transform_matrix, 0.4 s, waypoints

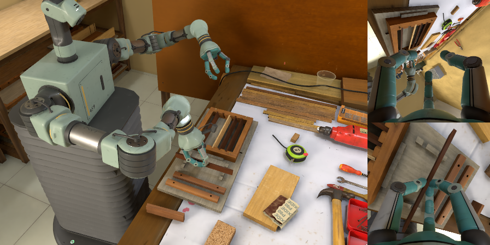R 517 -45 62, 42 -7 -90, -13 -99 1, 3, tips 0 -13 146, 6 5 145, -5 5 146. L 490 373 190, 56 -66 -50, 80 59 12, 52, tips 0 34 147, 29 -17 147, -29 -17 146. Base. Camera 668 -801 911, -21 73 -65, 96 27 -1
right matrix: 0.897 -0.126 0.423 0.517 -0.108 -0.992 -0.066 -0.045 0.428 0.013 -0.904 0.062; gripper: 0.003; thumb: 0.000 -0.013 0.146; index: 0.006 0.005 0.145; middle: -0.005 0.005 0.146
left matrix: -0.216 0.798 0.563 0.490 0.469 0.590 -0.657 0.373 -0.856 0.122 -0.502 0.190; gripper: 0.052; thumb: 0.000 0.034 0.147; index: 0.029 -0.017 0.147; middle: -0.029 -0.017 0.146
base: 0.000 0.000 0.000

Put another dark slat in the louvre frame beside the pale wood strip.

right matrix: 0.871 0.120 0.477 0.515 0.149 -0.989 -0.023 -0.015 0.468 0.091 -0.879 0.097; gripper: 0.000; thumb: 0.000 -0.001 0.140; index: -0.007 -0.004 0.136; middle: 0.009 -0.005 0.135
left matrix: -0.217 0.798 0.563 0.490 0.469 0.590 -0.657 0.372 -0.856 0.121 -0.502 0.190; gripper: 0.051; middle: -0.028 -0.017 0.147
